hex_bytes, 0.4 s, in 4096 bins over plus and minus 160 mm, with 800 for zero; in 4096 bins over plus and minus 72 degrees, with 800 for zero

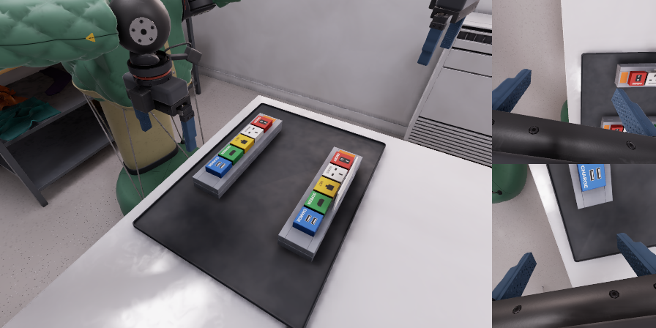R -157 359 457, 0 100 -1, 84 -1 -54, 110. L 413 270 632, 0 100 0, -72 0 -69, 110. Camera 538, 0 70 72, 100 1 0

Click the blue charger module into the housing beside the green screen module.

7A07BD7C680080080200080C80D807800800802000
